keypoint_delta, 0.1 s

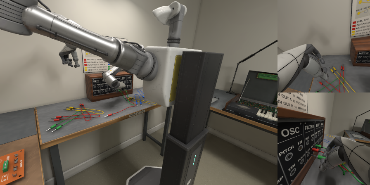R -163 370 1118, -19 83 53, 74 -23 63, 0, tips 18 40 122, 19 62 123, 7 49 68, -11 46 60. L -398 117 780, 9 96 25, 93 0 -36, 5, tips 17 -35 122, 19 -66 123, 7 -47 80, -11 -43 71. Base. Camera 451, 2 32 95, 100 -6 0

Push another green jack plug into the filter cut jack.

R495500506499500500499500500t503526486i505476485m500500500r500499501 L500500500496500502504500498t500499500i500501500m500500500r500500500
